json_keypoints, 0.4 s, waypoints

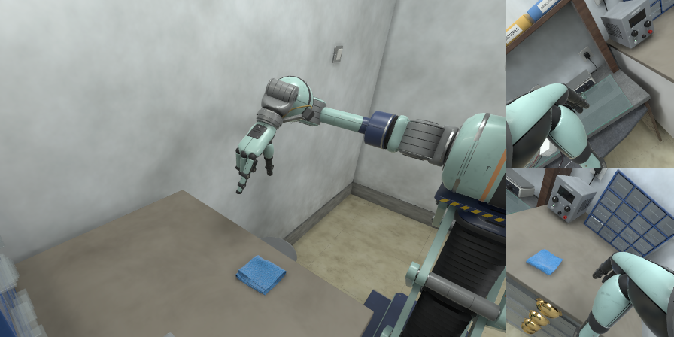R 486 -477 1034, -1 -1 -100, 100 3 -1, 72, tips 15 -12 123, 15 105 124, 6 43 74, -10 40 66. L 497 101 1058, 0 0 -100, -100 0 0, 96, tips 15 12 123, 21 -106 124, 4 -106 125, -13 -107 122. Camera 937 -98 1374, -67 -58 -46, -67 74 4
{"right": {"points": [486.9, -476.0, 1154.2, 439.9, -478.4, 1034.6, 531.5, -475.4, 1033.7], "thumb": [14.8, -12.3, 122.9], "index": [15.0, 105.3, 123.8], "middle": [6.3, 43.4, 73.9], "ring": [-10.3, 40.5, 65.9]}, "left": {"points": [497.5, 100.4, 1178.4, 439.5, 100.6, 1058.4, 555.5, 100.6, 1058.4], "thumb": [15.0, 12.0, 123.1], "index": [21.1, -105.6, 124.2], "middle": [4.0, -106.2, 125.3], "ring": [-12.6, -106.9, 121.5]}}

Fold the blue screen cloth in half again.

{"done": true}
